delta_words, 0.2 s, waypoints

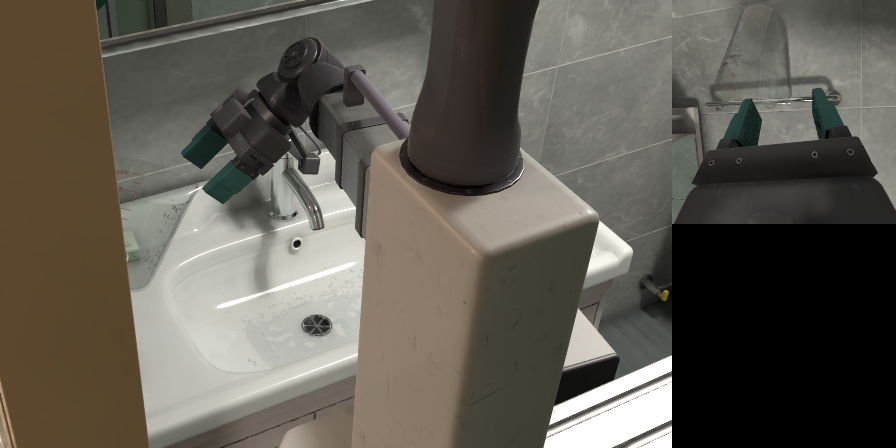R -136 751 1055, -70 65 -29, 46 9 -89, 64. Camera 1142, 2 62 79, 100 -3 0

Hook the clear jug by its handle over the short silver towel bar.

R right 48 up 9 away 26 tipnear 2 tipleft 3 open 30
